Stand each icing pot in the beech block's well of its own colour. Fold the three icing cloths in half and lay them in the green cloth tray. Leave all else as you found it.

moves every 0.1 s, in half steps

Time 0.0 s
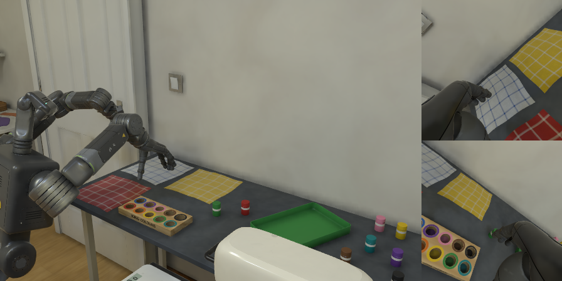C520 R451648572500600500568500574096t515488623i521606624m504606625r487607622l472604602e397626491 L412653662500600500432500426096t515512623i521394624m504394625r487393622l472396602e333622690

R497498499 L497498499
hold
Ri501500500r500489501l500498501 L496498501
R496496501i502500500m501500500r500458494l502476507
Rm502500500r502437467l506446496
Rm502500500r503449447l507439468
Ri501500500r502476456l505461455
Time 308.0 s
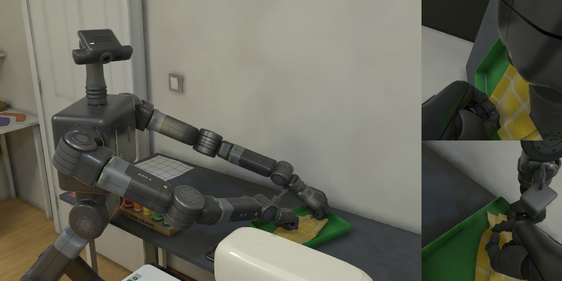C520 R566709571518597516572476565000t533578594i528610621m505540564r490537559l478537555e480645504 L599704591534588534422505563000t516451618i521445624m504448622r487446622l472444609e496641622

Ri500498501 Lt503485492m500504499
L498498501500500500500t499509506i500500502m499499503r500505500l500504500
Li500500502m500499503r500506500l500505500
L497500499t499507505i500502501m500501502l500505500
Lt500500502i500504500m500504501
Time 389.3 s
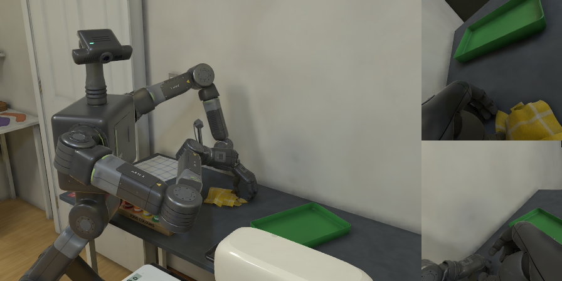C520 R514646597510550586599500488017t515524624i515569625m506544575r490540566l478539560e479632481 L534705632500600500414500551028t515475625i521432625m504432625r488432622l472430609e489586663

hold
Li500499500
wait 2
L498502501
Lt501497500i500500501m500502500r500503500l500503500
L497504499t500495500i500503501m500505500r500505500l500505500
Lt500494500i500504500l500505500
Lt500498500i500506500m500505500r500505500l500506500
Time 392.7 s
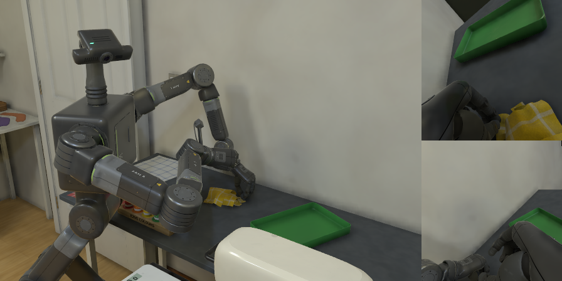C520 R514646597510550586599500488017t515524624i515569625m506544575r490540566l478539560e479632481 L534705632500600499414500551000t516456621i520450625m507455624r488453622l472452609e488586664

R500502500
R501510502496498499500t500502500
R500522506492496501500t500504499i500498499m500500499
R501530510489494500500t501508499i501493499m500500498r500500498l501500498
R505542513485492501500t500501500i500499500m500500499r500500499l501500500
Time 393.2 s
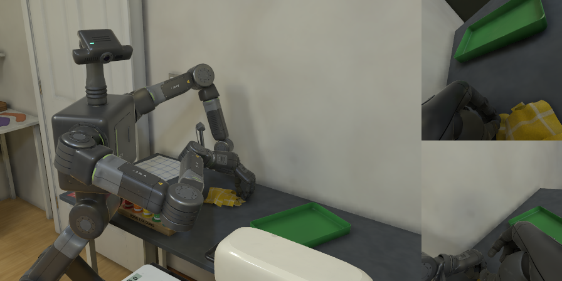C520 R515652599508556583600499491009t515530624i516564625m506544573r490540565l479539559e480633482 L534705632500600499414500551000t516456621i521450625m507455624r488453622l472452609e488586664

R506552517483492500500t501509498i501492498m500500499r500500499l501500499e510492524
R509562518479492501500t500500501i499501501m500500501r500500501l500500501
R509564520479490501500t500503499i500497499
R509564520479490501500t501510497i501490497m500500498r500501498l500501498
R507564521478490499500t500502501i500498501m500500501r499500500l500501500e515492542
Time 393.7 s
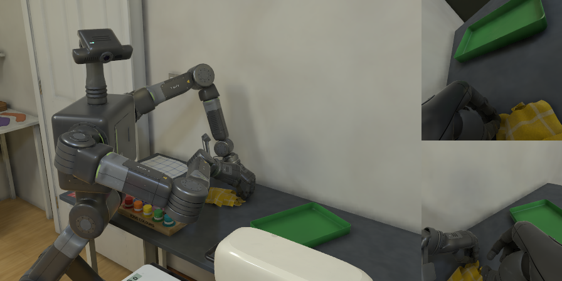C520 R517670604500570571600500500000t516537622i516557623m506544573r490541565l479539558e483632490 L534705632500600499414500551000t516456621i521450625m507455624r488453622l472452609e488586664

R508564523478490499500m500500501r500500501l500500501
R508566523479490501500t499498502i499503502
R508564523481492500500i500498500
R507564525485492501500t501511497i502489497m500500498r500500498l500500498e503510550
R504560528489496500500t500502500i500498500m499500500r500500499l501500500
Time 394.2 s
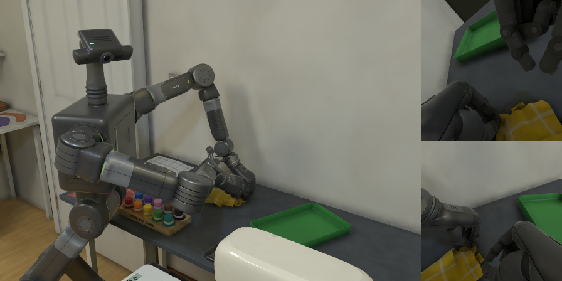C520 R520689611494581558600501509000t516540623i517554624m506544573r490540565l478539559e485632503 L534705632500600499414500551000t516456621i521450625m507455624r488453622l472452609e488586664

R502554529494498500500t500505499i500496499m500500499l500500499e487542543
R500548525t501511496i502490496m500500498r500500498l500500498e478560533
R500538519t500501500i500499500m500500501r500500501l500500501e477556525
R501526515t499496501i499503501l500500501e479542520
R499516509m500500502e484530514
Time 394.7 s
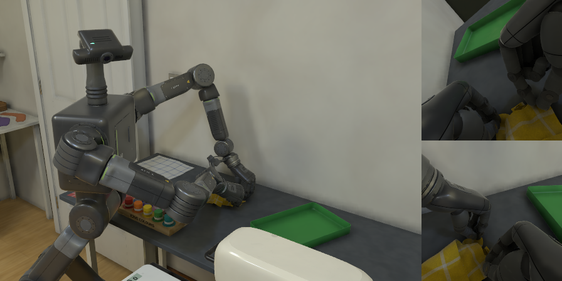C520 R520700617494582556600501509000t515540624i516555625m506544574r490540566l478539559e480644511 L534705632500600499414500551000t516456621i521450625m507455624r488453622l472452609e488586664

R498508505e490518508
hold
hold
hold
Rt500499500
R497506497
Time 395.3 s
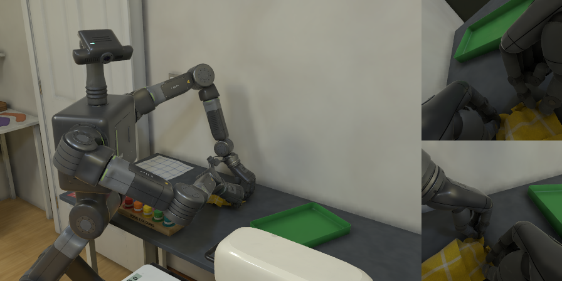C520 R520701617494582557600501509000t515538624i516556625m506544574r490540566l478539560e479647512 L534705632500600499414500551000t516456621i521450625m507455624r488453622l472452609e488586664

R497514497e487520505
R497518497e482528504
R496516499e485524505
hold
R497500499t501505499i501496499m500500499r500500499l501500499
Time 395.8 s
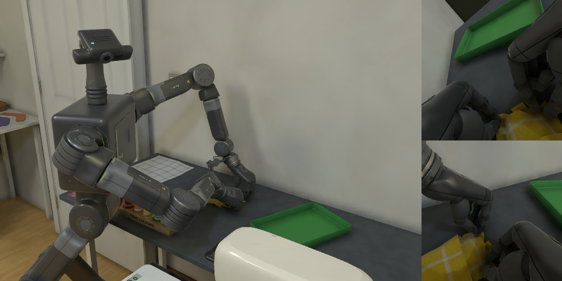C520 R520705617494582557600501509000t515537624i516556625m506544574r490540566l478539560e476652512 L534705632500600499414500551000t516456621i521450625m507455624r488453622l472452609e488586664

Rt501509497i501492497m500500497r500500497l501500497
Rt502511496i502490496
Rt501507498i501493498m500500497r500500497
Ri501495498m500500497r500500497l501500497
Rt501507498i501494498m500500497
Rt501506498i501495498m500500497r500500497
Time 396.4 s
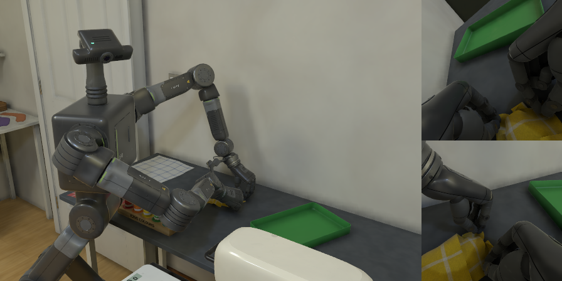C520 R520705617494582557600501509000t515542623i517552624m506544569r491540561l480539555e476652512 L534705632500600499414500551000t516456621i521450625m507455624r488453622l472452609e488586664

R499500498t500504499i500497499m500500497r500500497l500500498 L497500499
Rt500502499i500498499m500500497l500501498
R497500499t500501500i500499500m500500497r499501499l500501499
Ri500500501m500500499r499502500l500501500 L497502497
R497502499t500501500m500500501r499502501l500500501
Rm500500503r500501502l500500502
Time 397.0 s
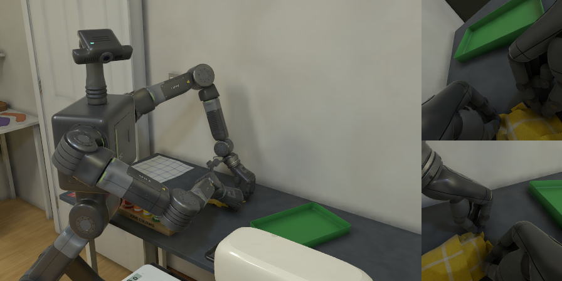C520 R520705617494582557600501509000t515541624i517553625m506544566r490541559l479540553e476652512 L534705632500600499414501551000t516456621i521450625m507455624r488453622l472452609e489586664

Rm500500503r500500502 L497500499
R497502499t500501500m500500503r500499502l500500502
R497500497t500500501i500501500m500500503r500499502l500499502 L500502500502500499500
R497502492r500499502l501499502 L501502504506498498500
R495502487m500500502r500500502 L505500507508498497500
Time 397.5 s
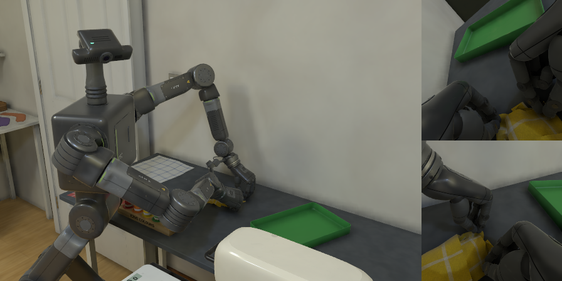C520 R519705617494582557600501509000t516541624i517554625m506544571r490540562l478539556e476652512 L534705632501600501414500550000t516456621i521450625m507455624r488453622l472452609e489586662

R494502483t499500500l501500502 L508502512509496495500
R493502481m500500501r500500501 L510502518511496494500
R493502479m500500501r500500501l500500501 L510500522511494494500
R494502477 L510502524511492494500
R494502477t497495500i499502500m500500502r500500502l500500502 L507502525509490497500
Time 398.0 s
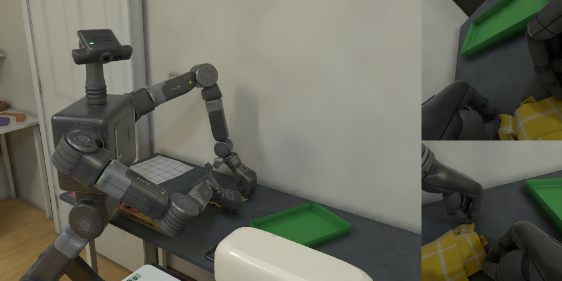C520 R518705612494582557600501509000t517541624i517554625m506544572r490541564l479539558e475653507 L537705636505600508411500546000t516456621i521450625m507455624r488453622l472452609e492584656

R499498498500500500500t497494500m500500502 L499498498500500500500
R501498508t497494500i499503500l500500501
Rt498495500
Ri500501500 L497498499
hold
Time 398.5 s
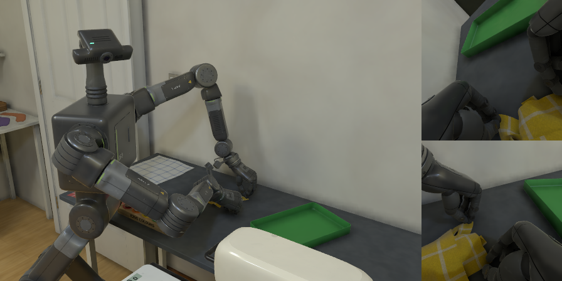C520 R518705612494582557600501509000t514537623i516557625m506544574r490540566l478539560e475653507 L537705636505600508411501546000t516456621i521450625m507455624r488453622l472452609e492584657

Ri500499500 Le505498490
R496496499t500497501 L498496501
R496488499 L498492501
R497478499499500498500t500498501 L498486501e491492512
R500468500499498496500t501500500i500502500 L499480503502500499500t503476488e487490517
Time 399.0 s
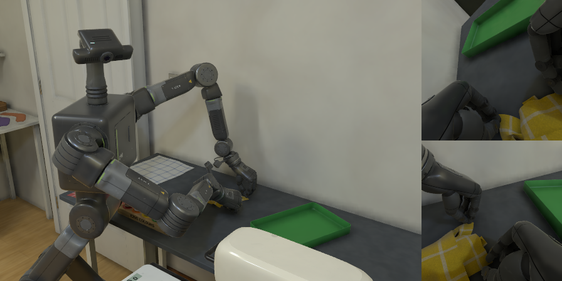C520 R518703612494582557600501509001t514534624i516556625m506544574r490540566l478539560e475652507 L537704636505600508411500546000t516456621i521449625m507455624r488453622l472452609e491582657

R498466501495496498500t501501500 L497474503t502479490i499516492m498507496r500499500l500498501
R496462501492494496500 L498468505501502497500t501489496i499508496m497500498r499496500l500496501
R497464503490490495500t500499500i499503500 L498468507499504498500t499504502i501495500m498491501r500494499l501493500
R499472504487488494500t500499500i500502500 L497468510497504499500t499507503i501496500m499490501r500493500l500493500
R499480504483486495500t500496500i499504500e512480515 L498470511497504499500t499511503i501494500m500492501r500492500l500493500
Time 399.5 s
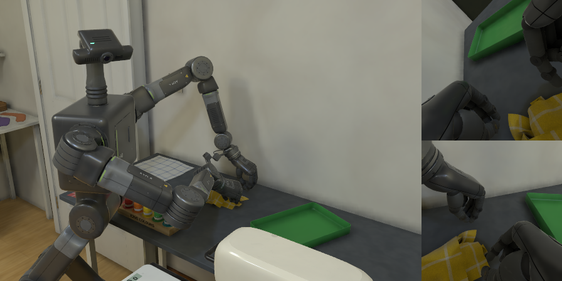C520 R518695613494587550599498516002t515534624i516559625m506544574r490540566l478539560e479646507 L537697638506599508412501548000t515458623i521445625m505448625r488448621l473445609e486578662

R498484505483484495500t500499500i500501500e506490517 L498472511497506497500t500507502i500497500m499494501
R498484507483484495500t500495500i499505500e505488520 L496474512495508498500t500506500i500495500m499493500r500493500l500494500
R498484507483486495500t500499500i500502500 L496474514493508498500t500503500i500497500m499496500r500496500
R498484505483486495500t500495500i499506500 L497476516493508498500t500505500i500496500m500495500r500495500l500494500
R496486506483484493500t500499500i500502500 L497478516492508496500i500497500
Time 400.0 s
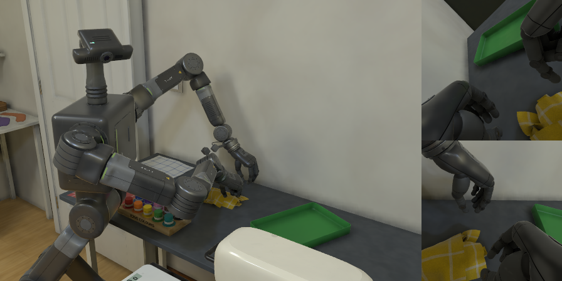C520 R518692614492594534595497530008t515530624i515563625m506544574r490540566l478539560e482641512 L536690642508600503416506554013t515467624i521439625m504439625r488439621l472437609e476579676

R499484504483484493500t500494500i499506500e508480523 L498478513490510497500t500505500i500495500m500495500r500495500l500494500
R498484505482484496500t500499500i500501500e507482525 L496480514491510499500l500497500
R498486505483486495500t501494500i500505500e509476525 L497480516493508498500t500505500i500495500m500495500r500495500l500495500
R498486505485486495500t500499500i500501500e506482523 L497480516492508496500t500503500i500497500m500497500r500497500l500498500
R499486503486488496500t500495500i500505500e501490521 L496482514494508496500t500505500i500495500m500495500r500495500l500495500
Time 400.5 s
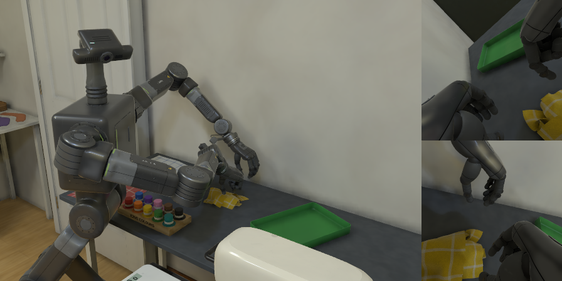C520 R518689615493598519590498543016t515525624i515568625m506544574r490540566l478539560e484635517 L537686646510599495420511560025t515473624i521433625m504433625r487433621l472431610e459593693

R496490501489490498500t500499500i500501500 L496486512495506498500t500502500i500499500m500498500r500498500l500499500
R497492503493494498500t500497500i500503500 L498488505496504499500t500505500i500496500m500496500r500496500l500495500
R500496500495496498500t500498500 L497492503
R499496498
L497496499499500498500
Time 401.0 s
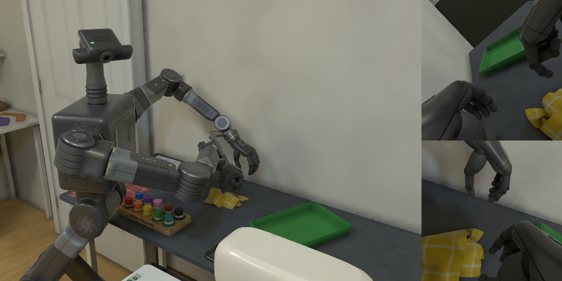C520 R518687616494599511587500549021t515522624i515572625m506544574r490540566l478539560e484633520 L536683649511599491423514562035t514478624i521428625m504428625r487428621l472425610e453599696

L497496497
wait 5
L497498497
hold
hold
hold
Rt500498500i500503501m500500501
Rt500491502i501512502m499498512r500499505l501499501
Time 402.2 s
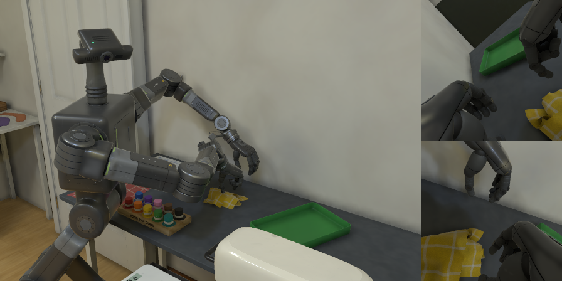C520 R518687616494599511587500549022t515521624i515572625m506544574r490540566l478539560e484633520 L536683648512599491423515562037t514479624i521428625m504428625r487427621l472425610e453599696

Rt500479501i500523501m498512534r499502528l501498516
Rt501474500i504526499m497543547r496530552l499512540
Rt501476497i502521497m499555536r496558549l493545546
Ri505512497m500545516r499557527l492566525
Rt500493498m501523502r501535505l492553502
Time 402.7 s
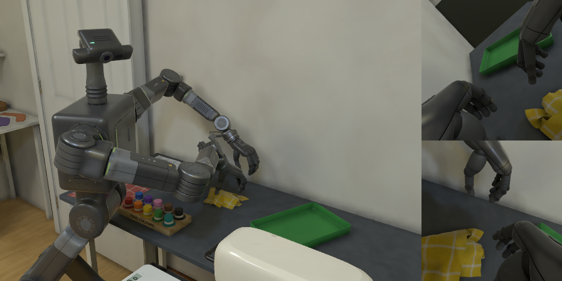C520 R518687616494599511587500549093t516491624i519604624m504593625r486589624l473578610e484633520 L536683648512599491423515562037t514479624i521428625m504428625r487427621l472425610e453599696

Rm500513500r501516498l499523494
Rr500509498l501507496
hold
Ri500504499
Rr500501500
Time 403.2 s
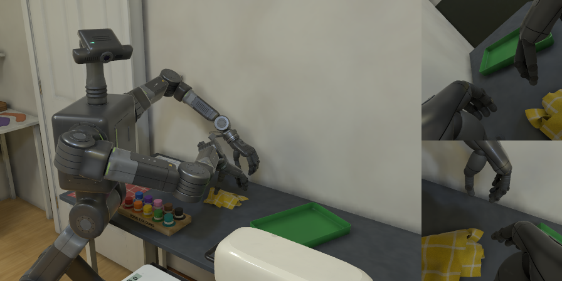C520 R518687616494599511587500549096t515488623i521603625m504606625r487606622l473602604e484633520 L536683648512599491423515562037t514479624i521428625m504428625r487427621l472425610e453599696

Rt500502501i500502500m500498500r500499500l499501499
R497498499500498500500 L499498496501502502500
R497500499500496500500t500504501i500496501m500497500r500497500l499499501 L498500494t501499500i500501500l500501500
R499502498499494498500t500502500i500499500m500499500r500495500 L495502491503502501500
R497502499497494499500t500510502i500496501m500497500r500493500l500498501 L494502489503502501500r500501500
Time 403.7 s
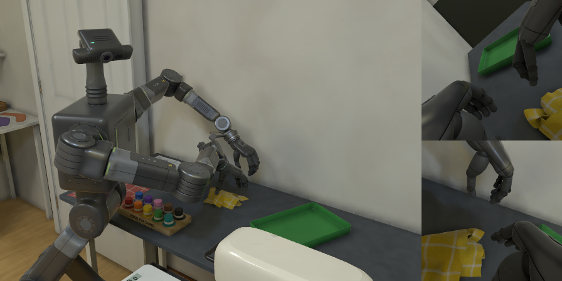C520 R518688616494599510586500551096t515491624i521599626m504604625r488603622l472600605e484633520 L536684648511599491424514563036t515479624i521428625m504428625r487427621l472425610e454599696

R496504499497492499500t500503501i500503499r500498500l500498501 L493504487503504501500t500499500m500501500
R496506499499488498500t500507501i500498499m500492500r500495500l500495502e496510501 L493508487503506503500t500499500i500501500m500502500r500502500l500501500
R497506497499486498500t500508499i500496498m500488500r500491500l500492503 L495510485503506503500t500496500i500502500r500501500
R497506497497488497500m500488500r500488500 L495510485503504503500t500499500r500501500
R497506499497488497500i500497498m500488500r500488500l501492502 L493510486503504503500t500497500i500502500m500501500l500501500
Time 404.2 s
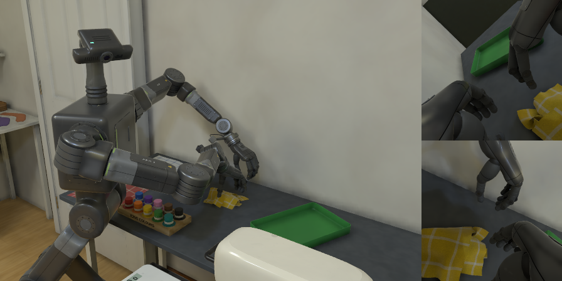C520 R517690616495600507580500560073t515503626i521592626m504591625r488591622l472592608e484635519 L535687645508599494426510567031t515476624i521430625m504430625r487429621l472426610e457598694

R496508499497488499500t500504499i500494499m500488500r500488500l501489501 L491512486503506503500t500493499i500504499m500503499r500501500l500502500
R497508499497488499500t500509500i500488500m500488500r500488500l500485501e497508503 L493512486503506503500t500499500i500501500m500501500
R497508499497486497500t500512500i500488500m500488500r500488500l500487500e495514504 L493512486503506503500t500502500i500499500
R496508501499486496500t500511500i500488500m500488500r500488500l500488500 L492512484503504503500
R498508501499488498500t500510500i500488500m500488500r500488500l500489500 L493512486503504503500i500499500r500501500
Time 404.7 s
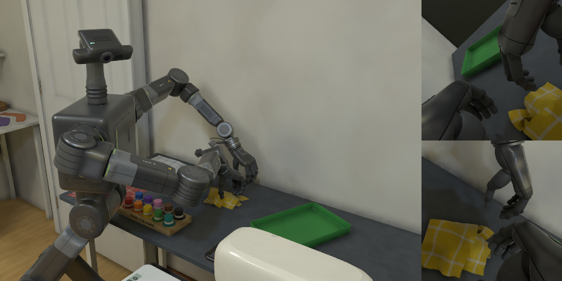C520 R517692616496600504572500569046t515515624i521579625m504573625r488572622l473573609e483637520 L533691642504600496429506571029t515475624i521431625m504431625r487430621l472428610e462598692

R499510503497488499500t500510500i500488500m500489500r500495500l500495500 L493512486503504503500
R499512504497488497500t500510500i500488500m500495500r500495500l500495500 L493514486503504503500
R499512504499488496500t500511500i500495500m500497500r500497500 L493514486503504501500e516500490
R501512504499488496500t500504500i500495500l500498500e495512510 L493512486503504501500t500499500i500501500m500501500l501501500e519496487
R501512504497488497500t500504500e494512513 L493512486503504501500t500497500e521494486
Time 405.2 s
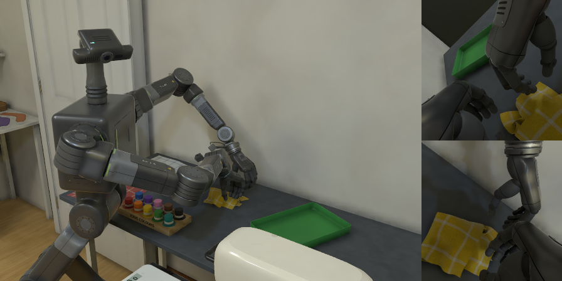C520 R518696617499600502564500577019t515529625i521564625m504563625r488564622l472565609e482638521 L532695638502600499432502573030t515476624i521431625m504431625r488431621l472428610e467597689

R501512504497488499500t500505498i500495499m500498499 L493512486503504501500t500499500e522496484
R502510506499490498500t500502500i500499500m500499500 L494510489503504501500t500497500i500501500m500501500e515494488
R501510504499494498500 L495506493t500501500i500500501m500499500e510498492
R499504503499496498500m500501500 L496504495501502502500i500499500m500499500e510500492
R498500501500496500500 L496502495i500499500
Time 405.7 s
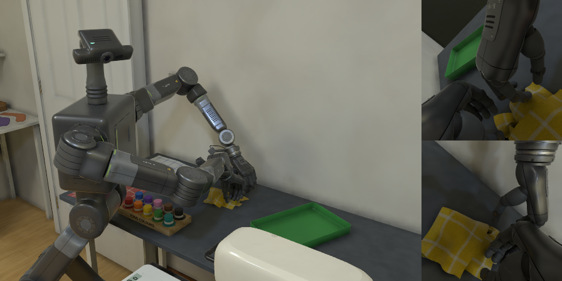C520 R518699619500600500558500582016t515531624i521562625m504562625r488563622l472565609e481639524 L531699636501600500434500575028t515474624i521432626m504431625r488431621l473429610e471595685

hold
hold
Li500501500
hold
L497494499
L495486504
